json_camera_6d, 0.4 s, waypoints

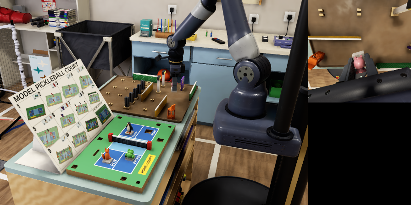R 98 -77 1408, -1 89 45, 3 -45 89, 27. Base. Camera 656, 1 -90 -44
{"arm": {"position": [0.098, -0.077, 1.408], "rotation": [-1.000, -0.021, 0.021, 0.028, -0.452, 0.891], "gripper": 0.027}, "base": [0.000, 0.000, 0.000]}

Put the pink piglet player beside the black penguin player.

{"arm": {"position": [0.068, -0.055, 1.337], "rotation": [-0.880, -0.222, 0.420, 0.475, -0.387, 0.790], "gripper": 0.001}, "base": [0.000, 0.000, 0.000]}
